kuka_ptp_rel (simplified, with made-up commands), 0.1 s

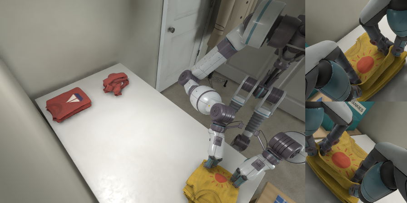R joints 37 30 -37 121 15 -74 30, 622 -56 69, 14 5 -99, 94 32 15, 1, tips 23 49 153, 29 70 156, 6 69 152. L joints 28 18 -23 122 12 -77 15, 619 69 70, 15 -6 -99, -94 29 -16, 2, tips 18 -44 153, 26 -65 155, 6 -67 154. Torso joints 509. Base. Camera 1082 -99 841, -56 -40 -73, -63 78 5

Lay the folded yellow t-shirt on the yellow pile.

R: PTP_REL {A1 0.01, A2 0.07, A3 0.07, A4 0.26, A5 0.08, A6 -0.23, A7 0.03}
R: GRIP(25.3)
R: SET_thumb({thumb_x -1.0, thumb_y -18.5, thumb_z 3.5})
R: SET_index({index_x 0.2, index_y 17.7, index_z 2.5})
R: SET_middle({middle_x 0.0, middle_y 9.9, middle_z 1.1})
L: PTP_REL {A1 0.03, A2 -0.01, A3 0.00, A4 0.28, A5 0.00, A6 -0.30, A7 0.06}
L: GRIP(21.2)
L: SET_thumb({thumb_x -0.7, thumb_y 18.0, thumb_z 3.0})
L: SET_index({index_x 0.1, index_y -16.6, index_z 2.1})
L: SET_middle({middle_x 0.0, middle_y -9.3, middle_z 0.5})
